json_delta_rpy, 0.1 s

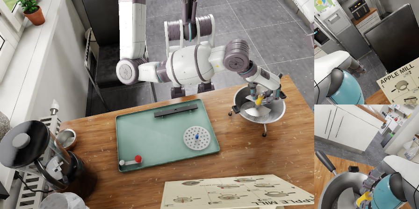R 464 198 916, 1 5 -100, 43 90 5, 11, tips 21 42 152, 34 72 155, 9 73 154. L 770 183 1175, 0 0 -100, -100 0 0, 119, tips 22 14 152, 30 -130 154, 6 -130 154. Camera 962 -180 1645, -59 -5 -81, 8 99 -12

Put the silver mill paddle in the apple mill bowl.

{"right": {"position": {"x": 0.1, "y": 0.1, "z": -5.6}, "grip": 0.00}}
